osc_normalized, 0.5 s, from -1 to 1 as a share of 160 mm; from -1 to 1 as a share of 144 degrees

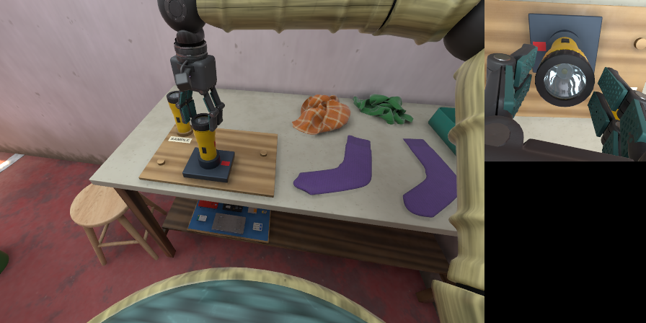R 549 173 198, 0 1 -100, 27 96 1, 68. Camera 130 11 485, 69 10 -72, 14 -99 0

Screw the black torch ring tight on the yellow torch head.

[0.004, -0.005, -0.003, 0.002, 0.000, 0.405, -0.22]
